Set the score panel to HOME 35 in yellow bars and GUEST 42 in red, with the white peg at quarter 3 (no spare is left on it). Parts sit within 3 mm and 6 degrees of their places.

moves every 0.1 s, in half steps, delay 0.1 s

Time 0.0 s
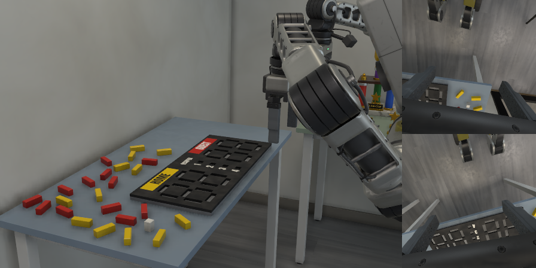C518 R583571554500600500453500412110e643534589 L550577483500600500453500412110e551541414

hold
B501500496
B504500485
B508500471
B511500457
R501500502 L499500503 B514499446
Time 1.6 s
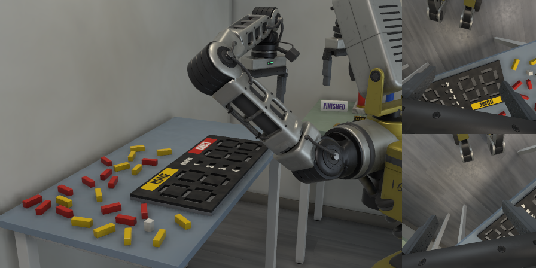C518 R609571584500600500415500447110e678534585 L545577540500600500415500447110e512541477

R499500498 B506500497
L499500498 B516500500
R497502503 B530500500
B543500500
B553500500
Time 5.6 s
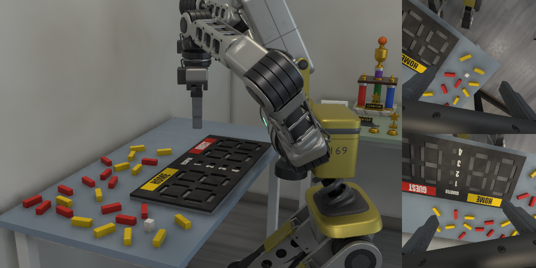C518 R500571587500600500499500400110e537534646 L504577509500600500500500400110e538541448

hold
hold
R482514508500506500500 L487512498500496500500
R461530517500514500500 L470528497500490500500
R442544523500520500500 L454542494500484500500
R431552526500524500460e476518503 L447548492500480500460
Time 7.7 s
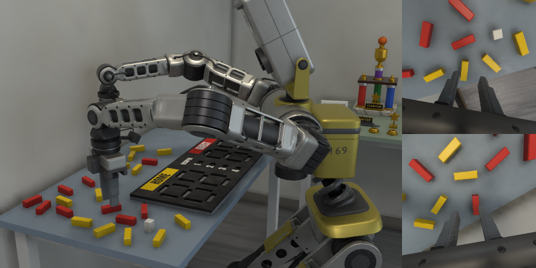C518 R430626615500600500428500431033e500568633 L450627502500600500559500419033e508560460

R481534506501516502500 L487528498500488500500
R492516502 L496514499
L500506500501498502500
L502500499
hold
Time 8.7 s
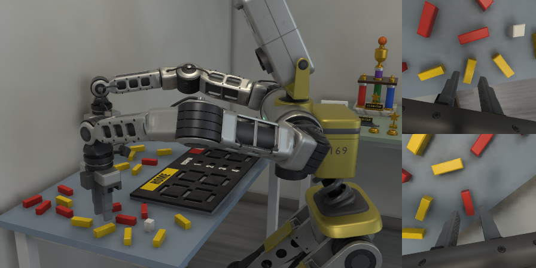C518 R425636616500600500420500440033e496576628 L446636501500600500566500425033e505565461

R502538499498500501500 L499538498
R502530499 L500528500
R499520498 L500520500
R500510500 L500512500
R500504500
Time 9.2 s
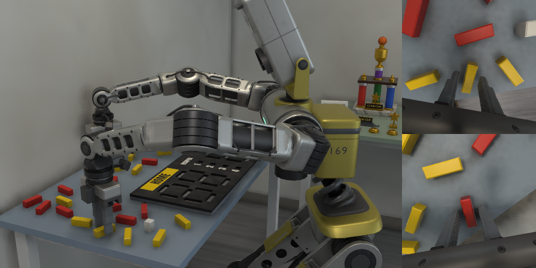C518 R425644616500600500420499440033e496579629 L446644500500600499567499425033e503568462

hold
L500500500
hold
R500500500500500500467 L500500500500500500467
hold
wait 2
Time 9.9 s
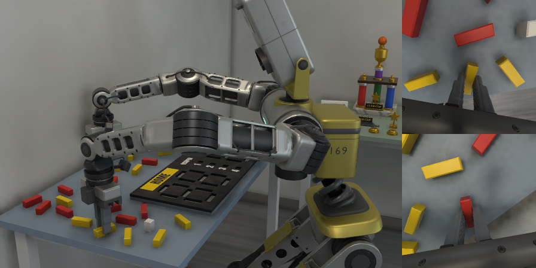C518 R425644616500600500420499440015e496580630 L446644500500600499566499425015e503569462

R500496500 L500496500
R500490500 L500488500
R502470499 L503468501
R507442502 L506442506500496500500
R527428506 L522430522500490500500
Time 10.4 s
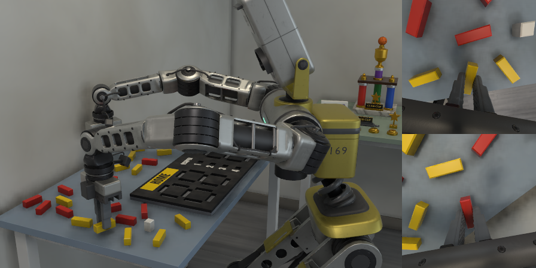C518 R425641616500600500420500440015e496578630 L446641500500600499566499425015e504567461

R559434513 L546436544500486500500e520452504
R583450518 L564454562500484500500
R597470520499500498500 L575474571500484500500
R602486518 L578490574500484500500
R605494519 L579498576500484500500
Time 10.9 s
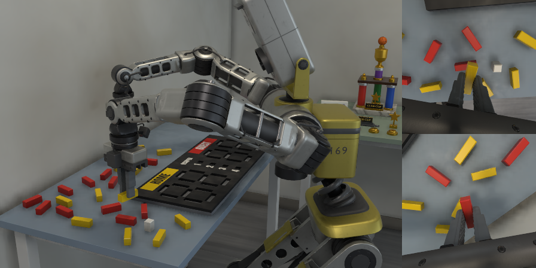C518 R445626620499600500420499440015e509564647 L462627515500600499576500435015e508556463

R605496521 L579500576502484499500e502470533
R605496521 L578500574502484499500e503468541
R605498519e575528564 L578502574500484500500e500470546
R605498519e574544562 L579504576499484498500e498474553
R597498522 L571510570501484497500e497478556
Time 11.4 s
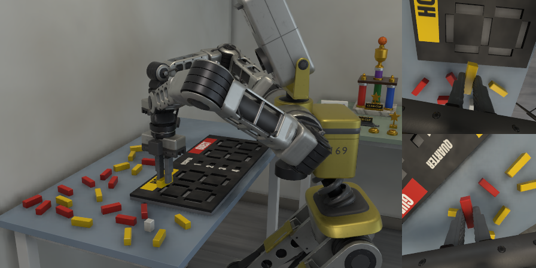C518 R474625626499600500420499440015e530565667 L483627536499600499585500448015e509548472

R588496518 L561524558502484499500
R571498513 L542532541502486499500
R550500511 L522534522500490500500
R529500505 L509526508500492500500
R511500503 L503512501
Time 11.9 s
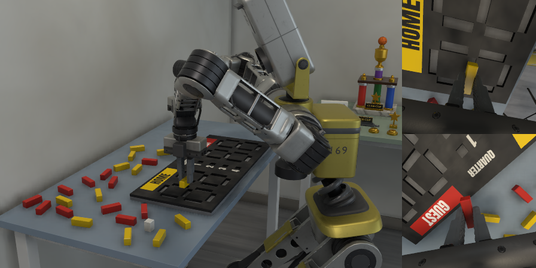C518 R493624630500600500420499440015e546574678 L495634548500600499591500459015e507545486

L500502500
R500500500
hold
L499508498
L497520499502502499500
L497526499
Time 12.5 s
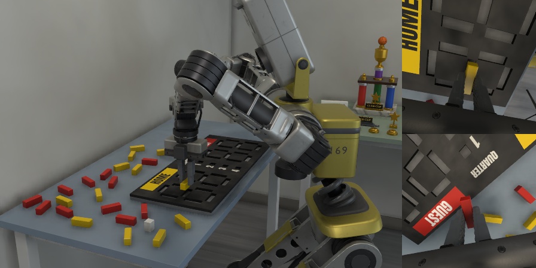C518 R494624630500600500420500440015e547575678 L495635548500600500592500460015e506546486

L500522500503500501500
L500516500
L500512500
L500510500
hold
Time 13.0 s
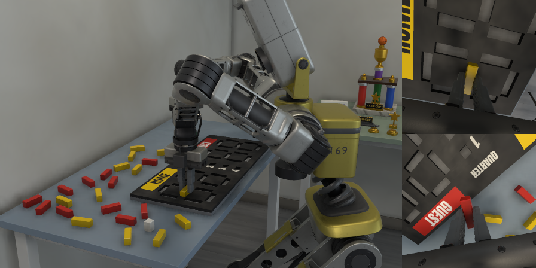C518 R494624630500600500420500440015e547575678 L495640548500600501591501459015e505548487

hold
L500502500500500500518
hold
hold
hold
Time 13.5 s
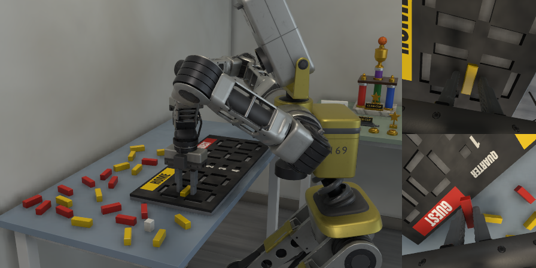C518 R494624630500600500420500440015e547575678 L495641548500600501591501459033e504548487

R503500501500498500500 L500496500
R514500510500494500500 L500476500
R528502521500492500500 L496456495
R541502531500488500500 L483450474500494500500e522482464
R552504538500482500500 L467454450499490498500e525486446
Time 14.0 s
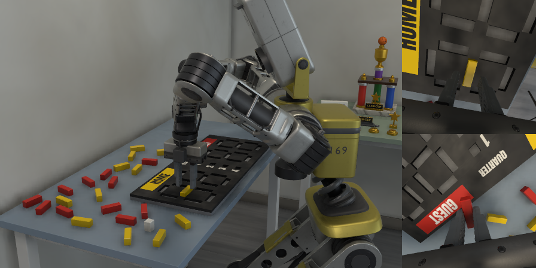C518 R498624633500600499423500436015e551578679 L494635547500600501592501460033e506547485

R558504543500480500500 L455468430499484498500
R561504546502482499500 L449482418500480500500
R563504547502482499500 L445494413498478501500
R563504547502482499500 L445498413498478501500
R561504548502482499500e574544487 L446500414498478501500e511536436
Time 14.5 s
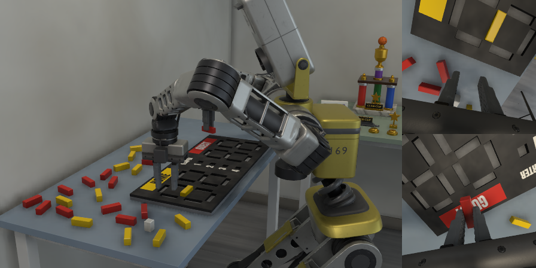C518 R514625645499600499435499424015e569596682 L481629526500600501597500476033e512547468

R563504547501480497500e585516483 L445502413498478501500e506552433
R563508547501480497500e589510478 L445502413498478501500
R560516544500482500500e587510470 L446504416498480501500e511536457
R549526537500482500500e580502468 L450510423498480501500e505540463
R536532528502482499500e566490471 L459516436500478500500
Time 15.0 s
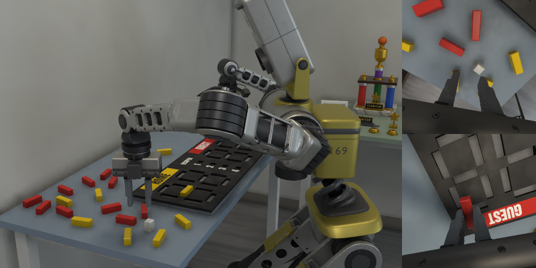C518 R529628657499600499449499414015e592604676 L468629504500600500600500495033e515558452

R523532518502484499500e548486479 L472522458500482500500
R511526507500488500500e525490488 L486524477498488501500
R503514501 L495514491498494501500e498514494
L497504499
hold
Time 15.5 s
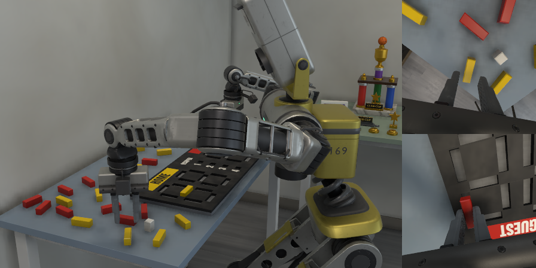C518 R535635661500600500460500409015e603602671 L462634494500600500600500509033e515564448

hold
R500514500499500498500e504490499 L502518499501498502500
R501526502e511476496 L501536497501496502500
R501526502e513474496 L501540497
R500518500e510482497 L502534499
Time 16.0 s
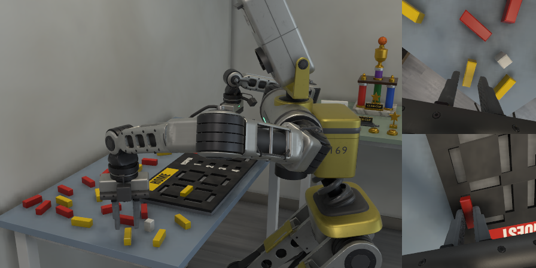C518 R535638661501600500460500408015e604599671 L462638493499600500599501510033e515565448

R500514500e501486497 L502524499
R500512500e504488499 L500516500e495516497
R500508500e504492499
hold
hold
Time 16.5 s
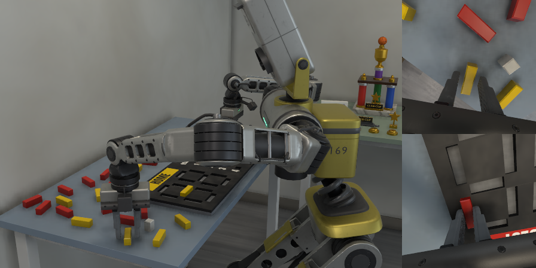C518 R535641661500600500460500409015e606596670 L462644493499600500599501511033e513569447

hold
R500502500500500500518 L500500500500500500467
hold
R500500500
hold
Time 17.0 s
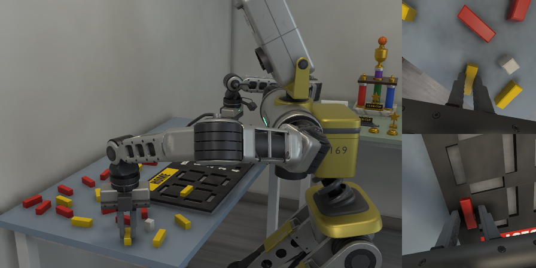C518 R535642661501600500460500409033e606596670 L462644493499600500599501511015e514569447

R500496500
R500476500 L500494500
R494456495500502500500e486484509 L500484500500498500500
R472450479500516500500e460480525 L501462502500492500500
R447454460500528500500e425488541 L504442507500486500500
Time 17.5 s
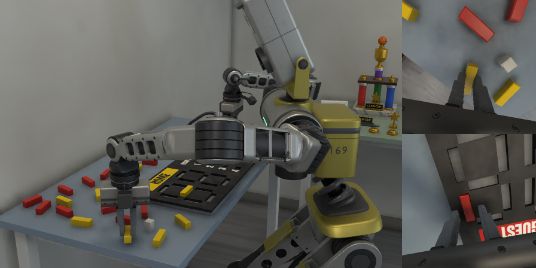C518 R534635660500600500457500410033e605594671 L462642493499600500599501512015e514568447

R431468447500534500500e397490545 L519436526499478498500
R420484439500538500500 L535442545499472498500
R414496435500540500500 L546460559500472500500
R414498433500540500500 L553478567500472500500
R414500433498538501500 L556490570502470499500
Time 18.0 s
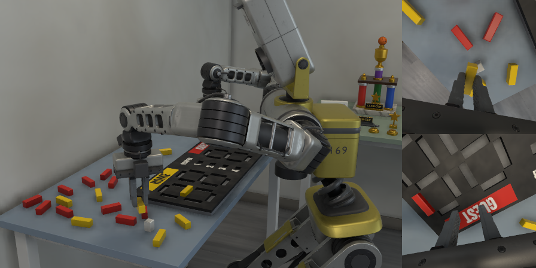C518 R513629644501600500430501429033e576590681 L470627504499600500594501534015e516560449

R414500435499538503500 L556496570502468499500
R414500433501538502500 L556498570500470500500e490468541
R414500433500538500500 L555500573500470500500e488466548
R414500435500538500500 L555500573501470497500e487470550
R414500435501538502500 L556500570501470497500
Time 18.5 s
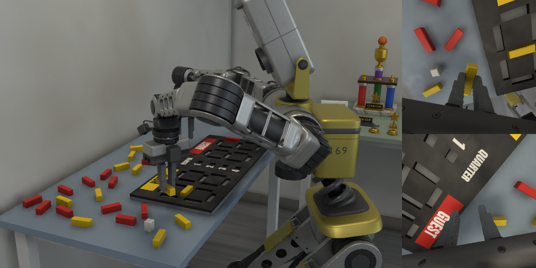C518 R492629628501600500411501455033e541589678 L484626522499600500582501557015e513552459

R414500435499538503500 L556500570500470500500
R414502435499538503500e414488441 L557502572500470500500
R412502436501538502500 L555504573502470499500
R415502437501538502500 L553508569502470499500
R423508443501540502500 L546520559500470500500
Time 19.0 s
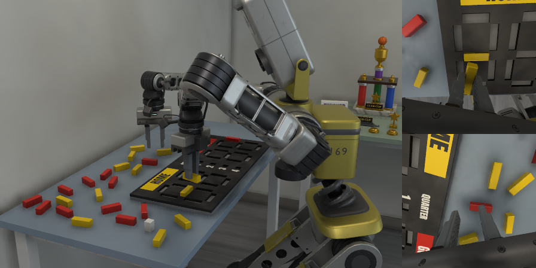C518 R466629607501600500400501494033e515587662 L500627544500600500560500580015e510545477

R435516454501538502500 L538530547500470500500e498484566
R457522470500536500500 L522530529502474499500e498490547
R476524484500534500500 L510526512502482499500
R488516495499520503500 L503516503500490500500
hold
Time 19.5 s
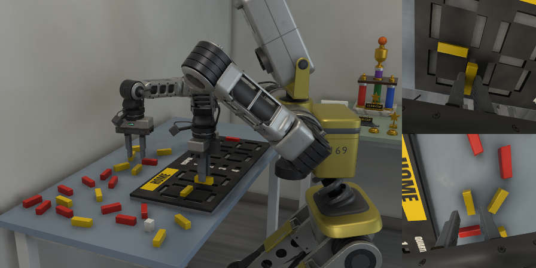C518 R453634597501600500404501527033e504587648 L508634553500600500541500591015e509542491

R501500502 L498500501
R500500500500500500500
hold
hold
R503518501 L500514500
R503536501 L500526500503500501500
